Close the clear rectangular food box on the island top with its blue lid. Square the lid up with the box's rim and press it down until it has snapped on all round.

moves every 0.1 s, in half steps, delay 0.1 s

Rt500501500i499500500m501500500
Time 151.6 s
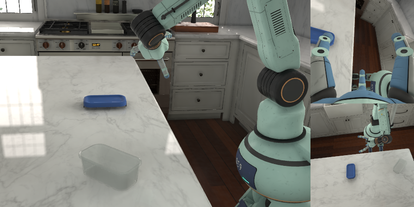C521 R503562532511547587599498488142t500418647i571541647m429541647e570489494

R495502503492506510500t500505500i496498500m504498500
R485506510482518524500
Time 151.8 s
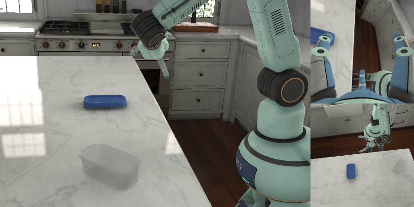C521 R503562532512549586599501486142t500420647i569540647m431540647e570489494

R479510519472528535500t500504500i496498500m504498500
R474514522466534544500t500503500i497498500m503498500
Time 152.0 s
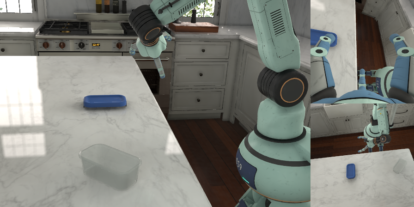C521 R501563534513559580596511476137t500423647i566538647m434538647e570489496

R474512522465540549500t500503500i497498500m503498500
R474512519467542548500t500503501i495497501m505497501
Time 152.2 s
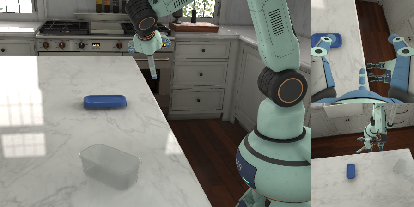C521 R498565536512571569588525459132t500426647i564537647m436537647e571488498

R473512520467544545500t500515503i479488503m521488503
R474514522469546544500t500505501i492495502m508495502
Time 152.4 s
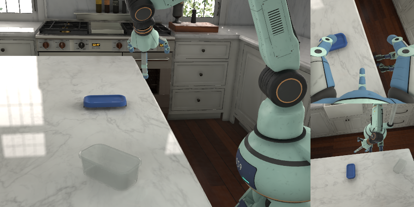C521 R495567538510581558575533442119t500430648i558533648m442533648e571488500

R475514521472548542500t500514501i482489501m518489501
R477512520473550539500t500492497i512507497m488507497
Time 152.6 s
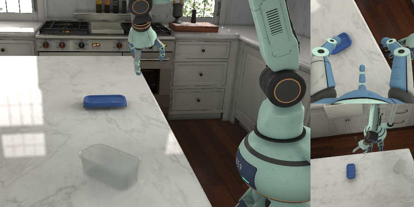C521 R492569540506587548556537426103t500436649i550529650m450529650e571488501

R477514520473552539500t500491498
R475514521474554536500
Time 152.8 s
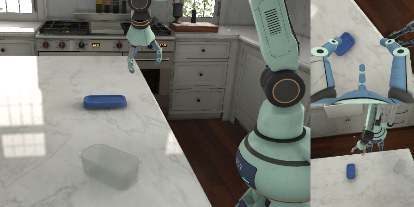C521 R489570542501592538535536413118t500430647i557533648m443533648e571488503

R477514520474556534500
R476514518476558533500
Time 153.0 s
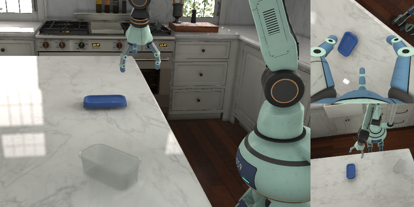C521 R487572544495595530511530405128t500427647i562536647m438536647e570489505

R476514518476558530500
R477514520475558528500
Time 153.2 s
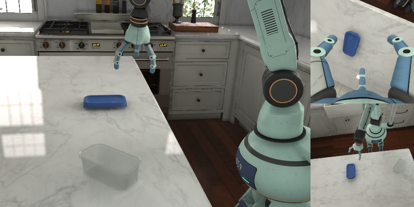C521 R484574546490597523486521403129t500427647i563536647m437536647e570489506

R477514520477560527500
R477514520476562525500
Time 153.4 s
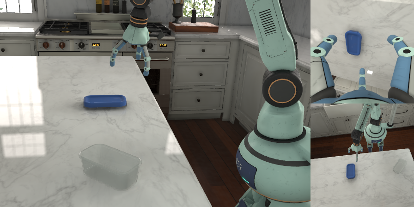C521 R481575548484597517463510408129t500427647i563536647m437536647e569489508

R476516518475562521500
R476516518474562519500
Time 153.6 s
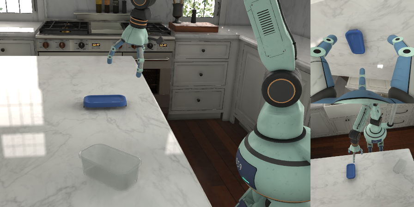C521 R479577550479597512441498419130t500427647i563536647m437536647e567490510

R477514520474562519500
R479514519473562518500
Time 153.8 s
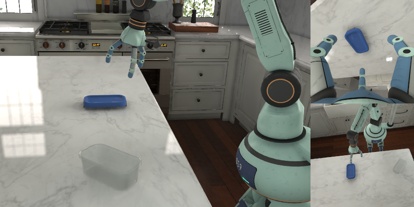C521 R476578552474596508424485436130t500427647i563536647m437536647e566491511

R478516517471562514500
R476516518471562514500
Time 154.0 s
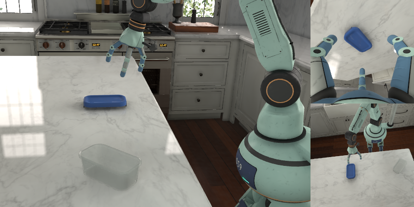C521 R473580554470595504413475458130t500427647i563536647m437536647e564492513

R476516518472562511500
R476514518469562511500
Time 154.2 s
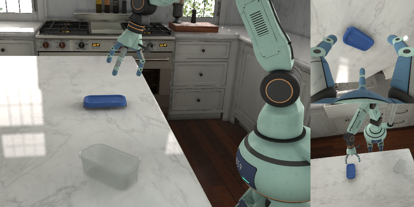C521 R470582556466594501407467483130t500427647i563536647m437536647e563493515

R476516518468560509500
R476516518468560509500
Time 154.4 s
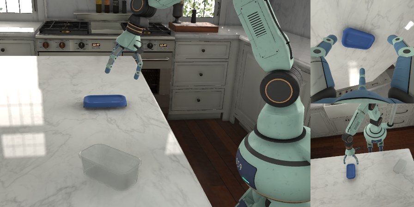C521 R468583558463593498408463509130t500427647i563537647m437536647e561495517

R476516518466560510500
R476514518465560509500
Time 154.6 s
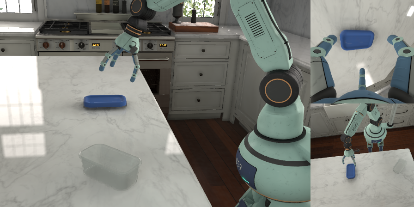C521 R465585560458591495414462535130t500427647i563537647m437536647e559496520

R479514519467556507500
R479514516469550508500
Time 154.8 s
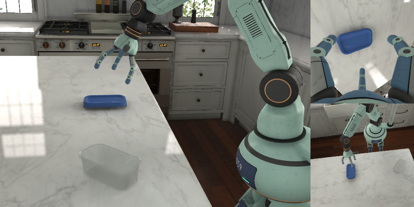C521 R463586562455589493422465552130t500427647i563537647m437536647e558497521

R484512513474540508500
R489508509480530506500
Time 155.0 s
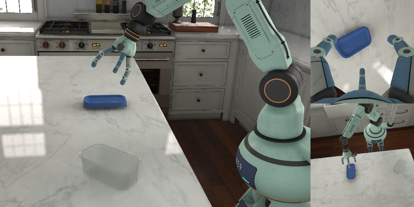C521 R461588563451587492434469569130t500427647i563537647m437536647e557498523

R493504507488518503500
R497502502496508501500
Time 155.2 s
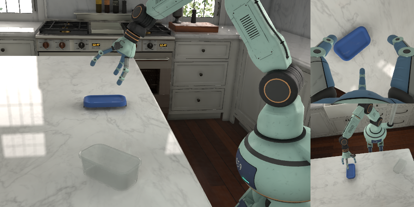C521 R460588564448585491443474578130t500427647i563537647m437536647e556499524

hold
hold
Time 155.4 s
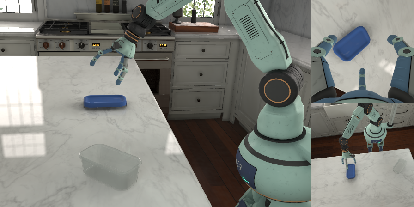C521 R459588564448585491444474578130t500427647i563537647m437536647e556499524

R497504499
R484524498500498500500
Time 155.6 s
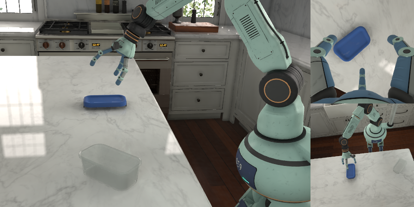C521 R459589564448585491444474578130t500427647i563537647m437536647e556499524

R469546496
R457560497500498500500
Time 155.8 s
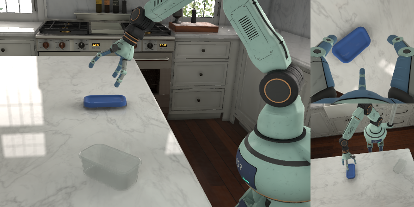C521 R456594564449585491443474578130t500427647i563537647m437536647e552502525

R457564497
R467564497500498500500
